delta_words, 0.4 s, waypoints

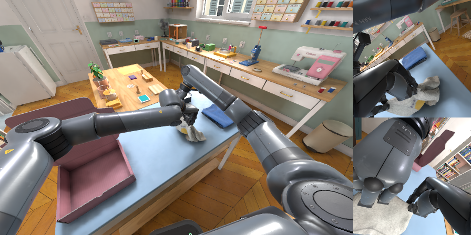R 4 441 517, 5 100 3, -91 5 -41, 0, tips 13 39 123, 24 51 125, 6 45 63, -14 43 56. L 74 439 433, 7 100 4, -73 8 -68, 0, tips 15 -37 124, 24 -50 125, 6 -50 123, -13 -48 121. Base. Head -14 43. Camera 578, 0 68 73, 100 0 0

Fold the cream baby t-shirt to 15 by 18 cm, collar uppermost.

R left 26 down 25 near 16 tipaway 1 ccw 1 tipright 2t506521492i498479490m500500500r500500500 L left 27 down 24 near 15 tipaway 2 tipright 2t505473489i499517492m500506497r500499500 B500500500 E501500
